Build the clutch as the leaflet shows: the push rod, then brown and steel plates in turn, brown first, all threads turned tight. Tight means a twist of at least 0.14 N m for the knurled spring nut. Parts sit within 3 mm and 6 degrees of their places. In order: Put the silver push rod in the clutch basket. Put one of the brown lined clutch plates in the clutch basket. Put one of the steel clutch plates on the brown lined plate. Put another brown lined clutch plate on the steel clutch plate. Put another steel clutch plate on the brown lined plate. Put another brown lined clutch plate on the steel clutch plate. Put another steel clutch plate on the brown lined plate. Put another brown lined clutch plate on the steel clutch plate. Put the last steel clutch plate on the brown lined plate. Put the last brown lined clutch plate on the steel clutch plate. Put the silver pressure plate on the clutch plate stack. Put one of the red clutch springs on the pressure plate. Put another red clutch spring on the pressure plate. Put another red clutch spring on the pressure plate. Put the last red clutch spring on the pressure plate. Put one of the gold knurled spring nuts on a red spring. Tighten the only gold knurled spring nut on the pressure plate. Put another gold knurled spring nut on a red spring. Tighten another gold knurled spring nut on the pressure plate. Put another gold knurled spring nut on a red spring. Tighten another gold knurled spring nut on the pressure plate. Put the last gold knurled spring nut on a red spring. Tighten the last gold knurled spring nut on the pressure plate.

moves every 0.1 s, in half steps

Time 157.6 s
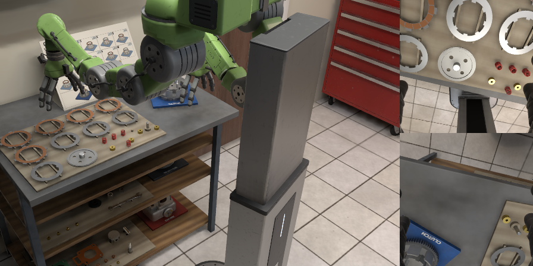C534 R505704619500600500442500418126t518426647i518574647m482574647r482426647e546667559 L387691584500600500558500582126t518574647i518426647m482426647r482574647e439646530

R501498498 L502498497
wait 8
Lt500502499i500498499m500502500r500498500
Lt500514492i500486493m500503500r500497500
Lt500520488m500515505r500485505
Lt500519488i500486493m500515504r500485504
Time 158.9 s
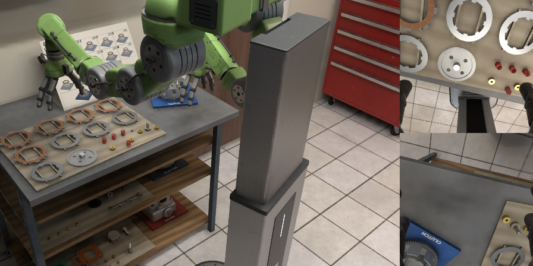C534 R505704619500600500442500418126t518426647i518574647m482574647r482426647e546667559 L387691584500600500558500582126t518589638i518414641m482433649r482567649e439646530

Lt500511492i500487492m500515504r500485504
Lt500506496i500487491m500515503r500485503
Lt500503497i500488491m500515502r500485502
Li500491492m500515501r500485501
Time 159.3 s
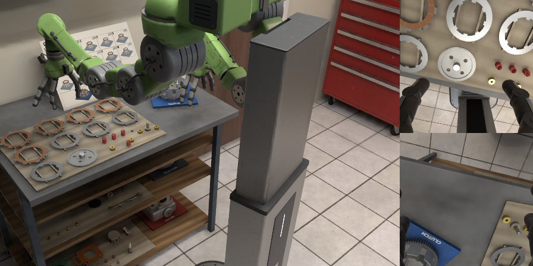C534 R505704619500600500442500418126t518426647i518574647m482574647r482426647e546667559 L387691584500600500558500582126t518598632i518400631m482452652r482548652e439646530

Lt500501499m500515501r500485501
Li500498498m500513500r500487500
Li500495496m500510499r500490499
Li500495496
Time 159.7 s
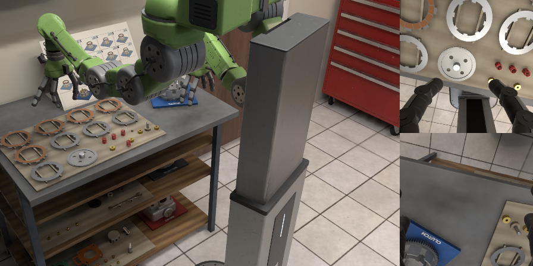C534 R505704619500600500442500418126t518426647i518574647m482574647r482426647e546667559 L387691584500600500558500582126t518598631i518397629m482466652r482534652e439646530

Lm500505498r500495498
Li500501500m500505498r500495498
Lt500499501i500500499m500505498r500495498
Li500498498m500505498r500495498
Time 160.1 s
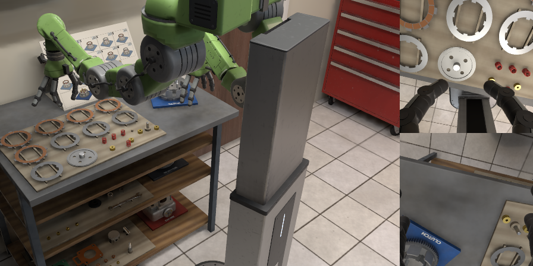C534 R505704619500600500442500418126t518426647i518574647m482574647r482426647e546667559 L387691584500600500558500582126t518598631i518399630m482472650r482528650e439646530

L504496495m500505498r500495498
Lm500505498r500495498
Lm500504498r500496498
hold
hold
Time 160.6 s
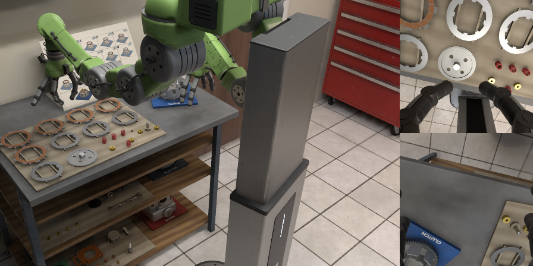C534 R505704619500600500442500418126t518426647i518574647m482574647r482426647e546667559 L387691584500600500558500582126t518597632i518396628m482478647r482522647e439646530

L501482488500496500500
L503466475500492500500
L508468449502484501500
L512482422502478501500
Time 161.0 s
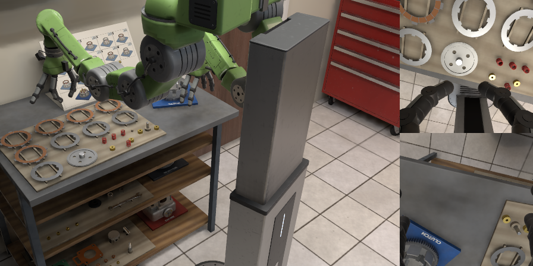C534 R505704620500600500442500418126t518426647i518574647m482574647r482426647e546667559 L388686580499600500553500585126t518597632i518396628m482478647r482522647e440647527

L515500402500474500500
L515510395498472499500
L513520393498472499500
L514524396498472499500
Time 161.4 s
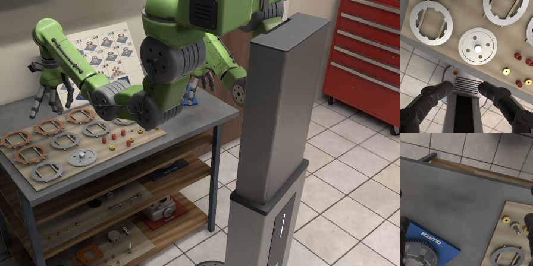C534 R505704619500600500442500418126t518426647i518574647m482574647r482426647e546667559 L390688559498600501536499593126t518597632i518396628m482478647r482522647e446655513

L515528397498472499500
R501500498 L515528397497472500500
L515528397499472502500
L515526397500470500500
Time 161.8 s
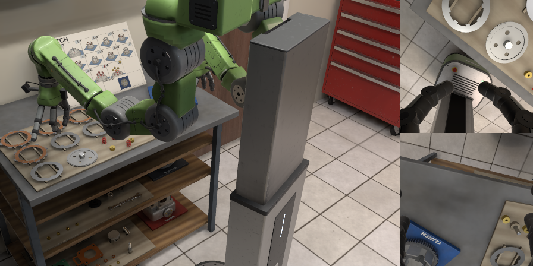C534 R505704619500600500442500418126t518426647i518574647m482574647r482426647e546667559 L392693541498600501519499598126t518597632i518396628m482478647r482522647e455661500

L515526397498472499500
L516524400497472500500
L515520412497476500500
L514516423497480500500
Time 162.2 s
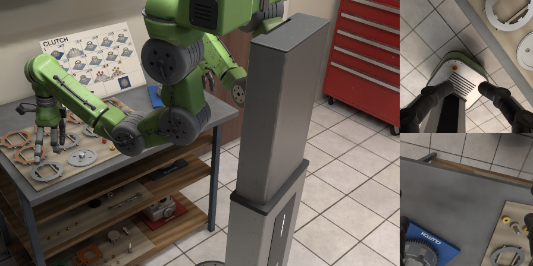C534 R505704619500600500442500418126t518426647i518574647m482574647r482426647e546667559 L395698521497600501499499600126t518597632i518396628m482478647r482522647e463666490

L511510441498486499500
L507508456498490499500
L505504476
L503502490
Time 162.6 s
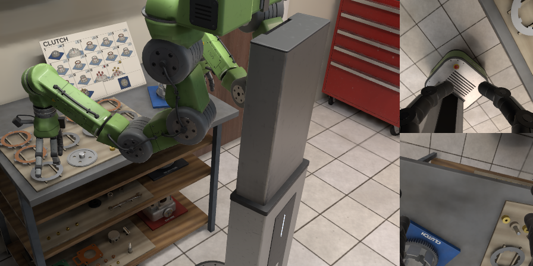C534 R505704619500600500442500418126t518426647i518574647m482574647r482426647e546667559 L397700510497600500490500599126t518597632i518396628m482478647r482522647e466667487

hold
Le516460495
Le516462495
L503498500
B500500498
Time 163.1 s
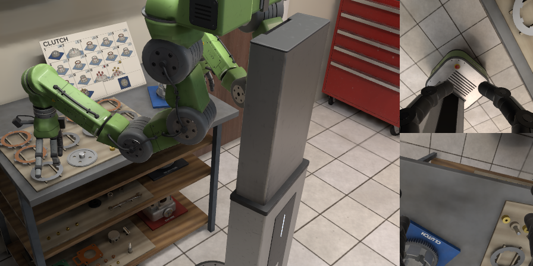C534 R505704619500600500442500418126t518426647i518574647m482574647r482426647e546667559 L397700509497600500490500599126t518597632i518396628m482478647r482522647e466667487

B500499491
B500499482
B501498471
B501497462
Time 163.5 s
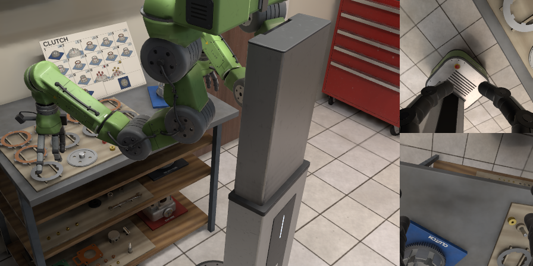C534 R510704621500600500438500421126t518426647i518574647m482574647r482426647e548667559 L397700516497600500495500600126t518597632i518396628m482478647r482522647e465667490

B501496452
B501496444
B501495436
B501494431
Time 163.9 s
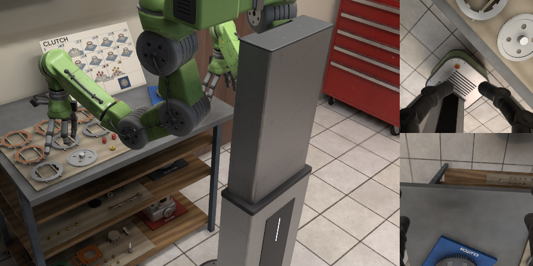C534 R525704624500600500429500430126t518426647i518574647m482574647r482426647e556667558 L400700535497600500508500600126t518597632i518396628m482478647r482522647e464667503

B501494425
B502494420
B502494417
B502493415
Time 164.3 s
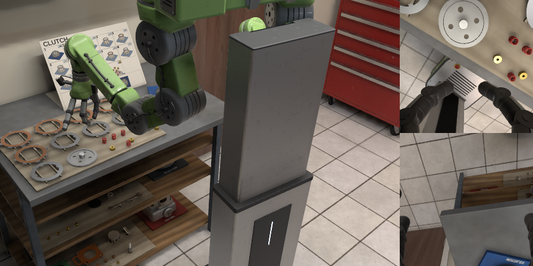C534 R552704625500600500415500447126t518426647i518574647m482574647r482426647e568667554 L410700566497600501529500596126t518597632i518396628m482478647r482522647e466667520

B501493414
B501493414
B501494416
B501494419
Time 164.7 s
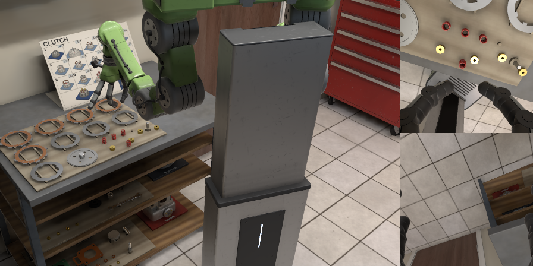C534 R584704619500600500404500472126t518426647i518574647m482574647r482426647e579667546 L432700600497600501554500584126t518597632i518396628m482478647r482522647e472667539

B501494423
B501494429
B502495435
B501496442
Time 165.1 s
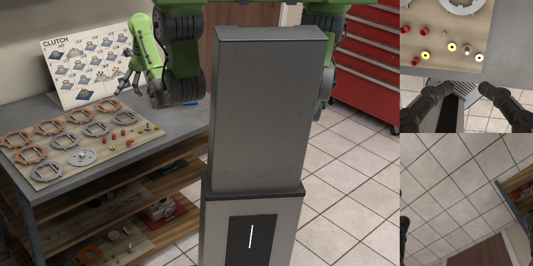C534 R607704608500600500400500492126t518426647i518574647m482574647r482426647e587667538 L454700621498600502570500571126t518597632i518396628m482478647r482522647e481667553

B501497450
B501497459
B501497469
B500498479
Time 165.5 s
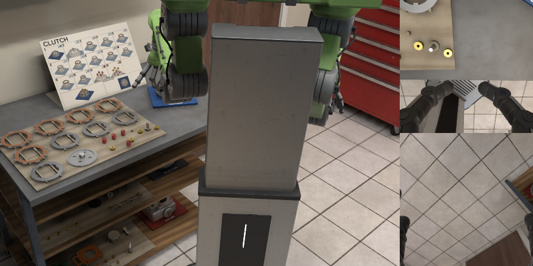C534 R619704600500600500400500504126t518426647i518574647m482574647r482426647e591667533 L468700630498600502578500563126t518597632i518396628m482478647r482522647e487667560

B500499489
hold
hold
hold
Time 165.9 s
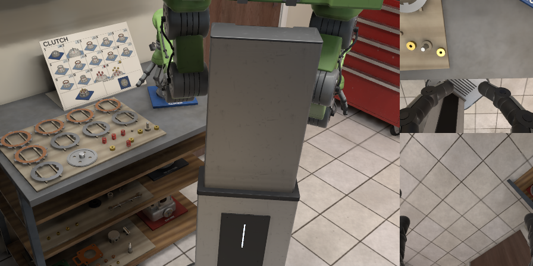C534 R621704598500600500400500507126t518426647i518574647m482574647r482426647e592667532 L472700632498600502580500560126t518597632i518396628m482478647r482522647e488667561

R500504497 L500504497
R501518498e500518500 L501516498e500518500
R501534498e500534500 L501534498e500534500
R501548498e500548500 L501550498e500548500
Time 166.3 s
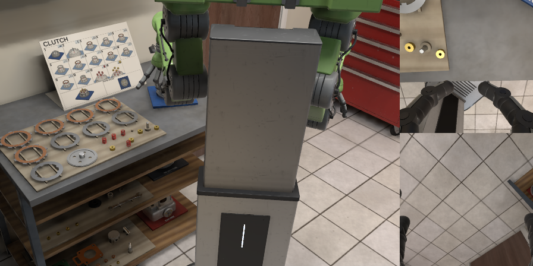C534 R621708598500600500400500507126t518426647i518574647m482574647r482426647e592671532 L471703632498600502580500561126t518597632i518396628m482478647r482522647e488670561

R498550499e500550500 L500552497e500550500
R498550499e500550500 L500550497e500550500
R500546497e500548500 L500546497e500548500
R500546497e500548500 L500546497e500548500
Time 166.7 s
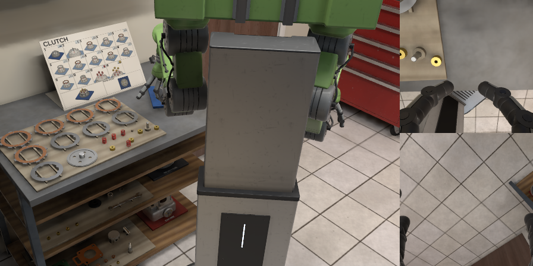C534 R621717598500600500400500507126t518426647i518574647m482574647r482426647e592681531 L471713632498600502580500561126t518597632i518396628m482478647r482522647e488681561

R501540498e502544501 L500540497e499544502
R501528498e500534503 L501528498e499534504
Le500516503
hold
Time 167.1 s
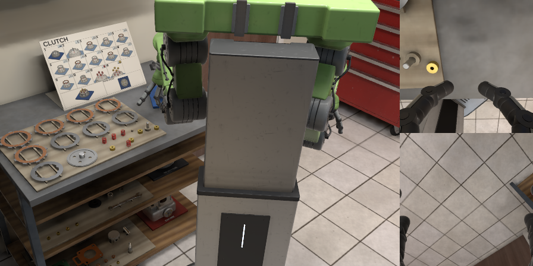C534 R621724598500600500400500507126t518426647i518574647m482574647r482426647e592688532 L472720632498600502580500561126t518597632i518396628m482478647r482522647e488688562

hold
hold
L482502484500498500500
L462506470498496499500
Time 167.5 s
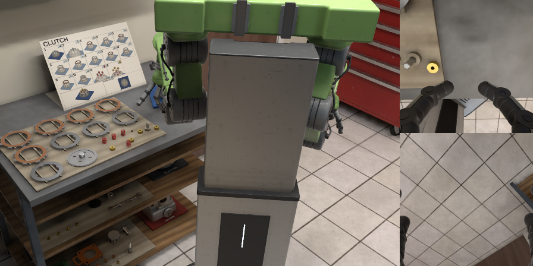C534 R621724598500600500400500507126t518426647i518574647m482574647r482426647e592688532 L470720631498600502579500561126t518597632i518396628m482478647r482522647e488688561

L439510458498494499500
L425514453498494499500
L430514449497494498500
L445510450497494498500
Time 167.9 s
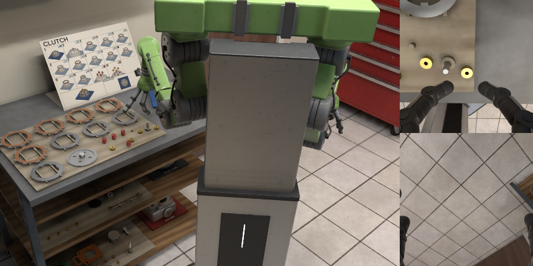C534 R621724598500600500400500507126t518426647i518574647m482574647r482426647e592688532 L457723622500600501577499564126t518597632i518396628m482478647r482522647e486688556

L463504459
L479500468
L493498483
L499500492
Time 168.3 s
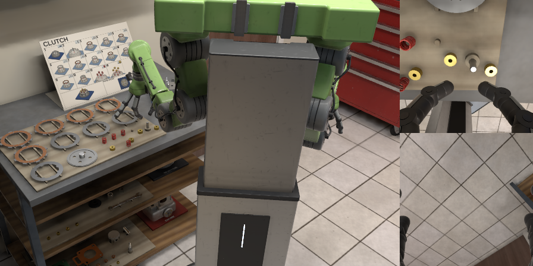C534 R621724598500600500400500507126t518426647i518574647m482574647r482426647e592688532 L452724616500600500576500565126t518597632i518396628m482478647r482522647e486688553

hold
hold
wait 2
L501498498
L503498500
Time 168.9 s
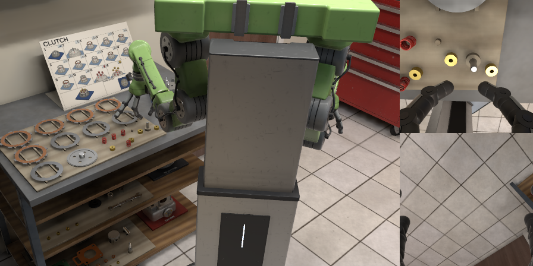C534 R621724598500600500400500507126t518426647i518574647m482574647r482426647e592688532 L452724616500600500576500565126t518597632i518396628m482478647r482522647e486688553

hold
hold
hold
L504510505
L508524513e499510504
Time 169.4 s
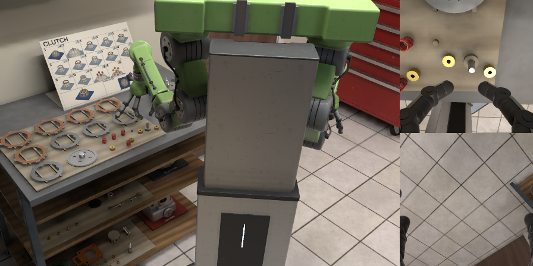C534 R621724598500600500400500507126t518426647i518574647m482574647r482426647e592688532 L452725617500600500576500565126t518597632i518396628m482478647r482522647e486689553

L508534513e502510501
L505536506e504510495
L502530501
L501524498
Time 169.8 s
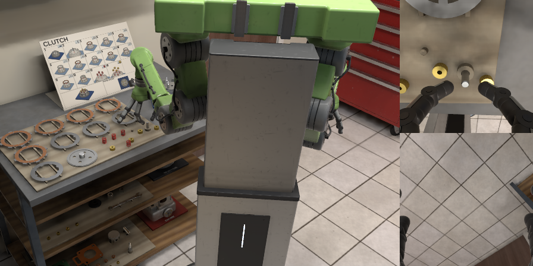C534 R621724598500600500400500507126t518426647i518574647m482574647r482426647e592688532 L453732619500600500576500565126t518597632i518396628m482478647r482522647e486691553

L500518497
L500516497
L498508499
hold
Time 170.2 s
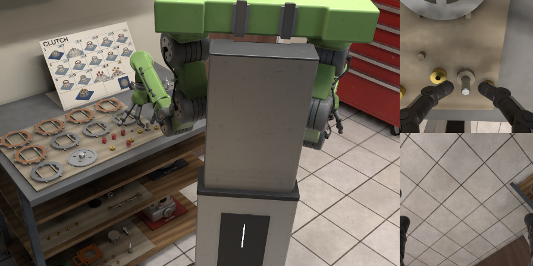C534 R621724598500600500400500507126t518426647i518574647m482574647r482426647e592688532 L453735619500600500576500565126t518597632i518396628m482478647r482522647e486692553

L501500498
hold
hold
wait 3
Lm500507501r500493501
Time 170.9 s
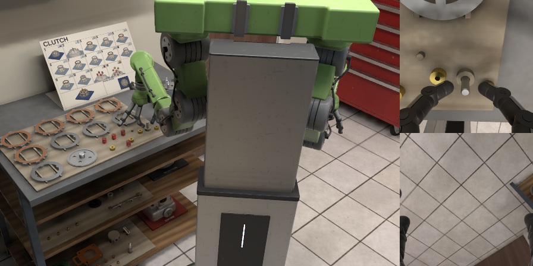C534 R621724598500600500400500507126t518426647i518574647m482574647r482426647e592688532 L453735619500600500576500565126t518597632i518396628m482478647r482522647e486692552

hold
Lm500508500r500492500
Lm500508499r500492499
hold
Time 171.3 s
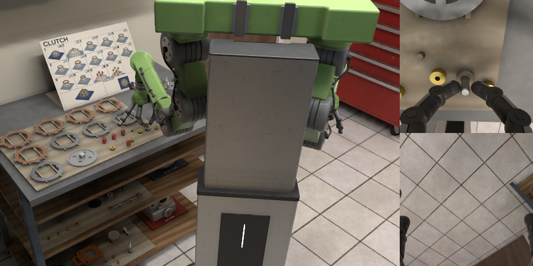C534 R621724598500600500400500507126t518426647i518574647m482574647r482426647e592688532 L453735619500600500576500565126t518597632i518396628m482487647r482513647e486692552

hold
Lt500500501m500504499r500496499
Lm500506498r500494498
Lt500501500m500507497r500493497
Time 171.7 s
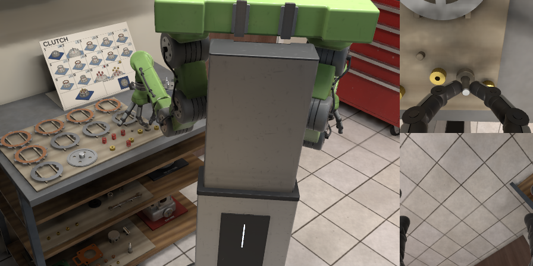C534 R621724598500600500400500507126t518426647i518574647m482574647r482426647e592688532 L453735619500600500576500565126t518598633i518396628m482488647r482511647e486692552

Lt500504497m500509496r500491496
Lt500505496m500510495r500490495
Lm500511495r500490495
L500494497
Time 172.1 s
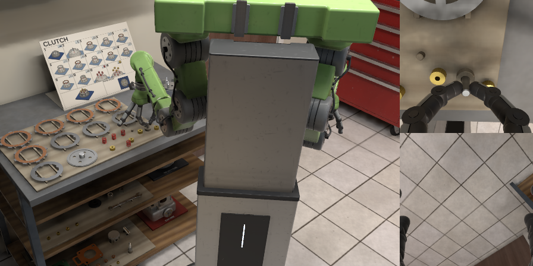C534 R621724598500600500400500507126t518426647i518574647m482574647r482426647e592688532 L453735619500600500576500565126t518602629i518396628m482489647r482511647e486692552

L501480498
L501466498
L500456500500494500500e498472503
L502456504500486500500
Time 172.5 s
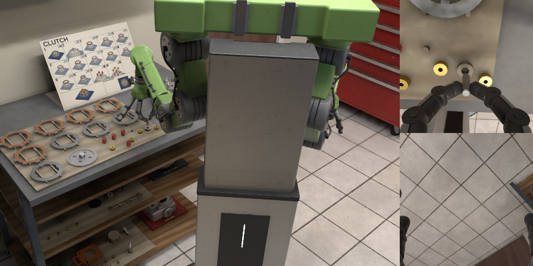C534 R621724598500600500400500507126t518426647i518574647m482574647r482426647e592688532 L453729619500600500575500566126t518603629i518396628m482489647r482511646e486689553

L504460522500466500500
R500502497 L506470539500446500500
L508474553500432500500
L512480558500426500500
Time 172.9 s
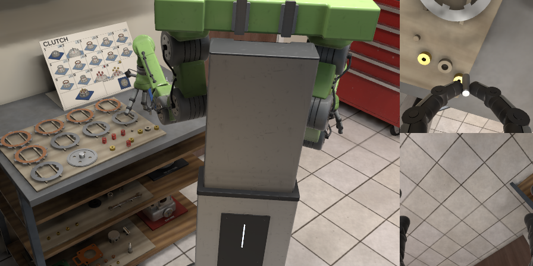C534 R621724598500600500400500507126t518426647i518574647m482574647r482426647e592688532 L454723626500600500548500588126t518603629i518396628m482489647r482511646e484686560

L514480562500424500500
L517480562501424498500
L518478560503424500500
L519478559502424501500
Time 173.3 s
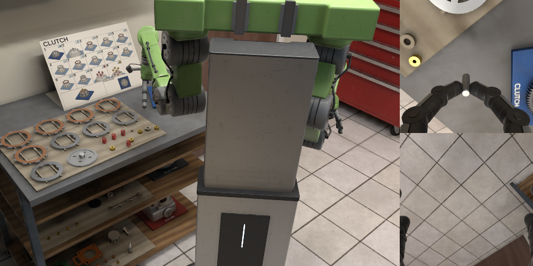C534 R621724598500600500400500507126t518426647i518574647m482574647r482426647e592688531 L458718641500600500489500599126t518603629i518396628m482489647r482511646e482684572

L524478559502424501500
L524478559502422501500
L525478560503422500500
L527478562501424498500
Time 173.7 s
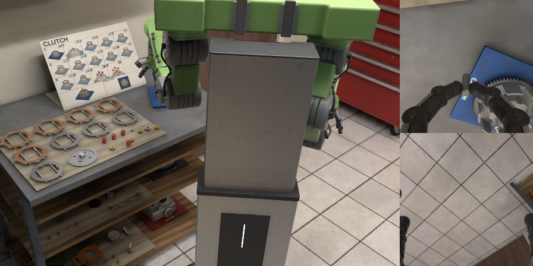C534 R621724598500600500400500507126t518426647i518574647m482574647r482426647e592688531 L463715654500600500438500579126t518603629i518396628m482489647r482511646e481680583

L527478564501424498500
L529480566502422501500
L531482567502422501500
L533482566503424500500
